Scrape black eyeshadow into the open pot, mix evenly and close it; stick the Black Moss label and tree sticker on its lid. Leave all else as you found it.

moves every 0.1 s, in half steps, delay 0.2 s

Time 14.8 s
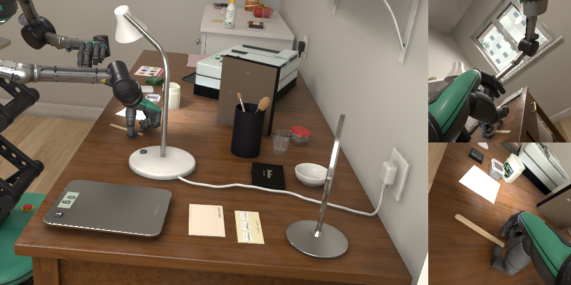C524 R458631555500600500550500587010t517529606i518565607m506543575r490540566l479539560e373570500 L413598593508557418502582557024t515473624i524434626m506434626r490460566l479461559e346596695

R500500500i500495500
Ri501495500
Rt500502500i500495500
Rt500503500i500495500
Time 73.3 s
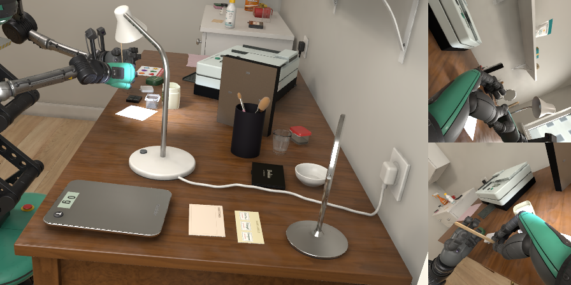C524 R436605616487537592599500514000t515540625i524552626m506553626r490543556l478542551e353594515 L435589629513465407401500486017t515469624i524437625m506437626r490460566l479460559e327594699

L481496489503486488500t500495499i500502500m500503499
Rt503515494 L486494488501490491500t500498500m500502500
L495494488499496497500t500496499m500503499
L502496489t500501500m500499500
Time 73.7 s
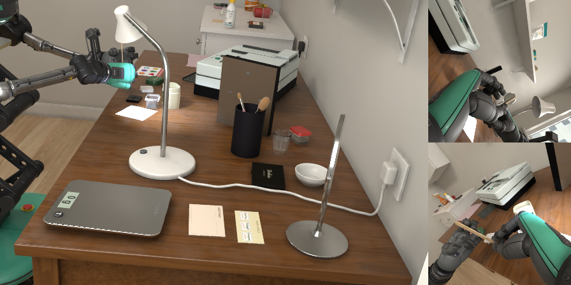C524 R436605616486537592599500514000t515540625i524552626m506553625r490543556l478542551e353594515 L434589628516465408402505481015t515468624i524438625m506438625r490460566l479460559e324595695

L503496490m500499500
L502496492t500502501
hold
hold
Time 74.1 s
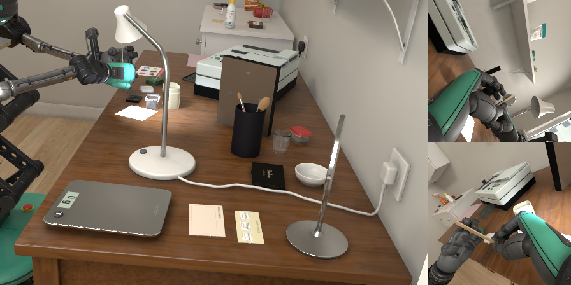C524 R436605616487537592599500514000t515540624i524552626m506553625r490543556l478542551e353594515 L434588626518464408402506479013t515467624i524439625m506439625r490460566l479460559e323596692

hold
hold
hold
hold
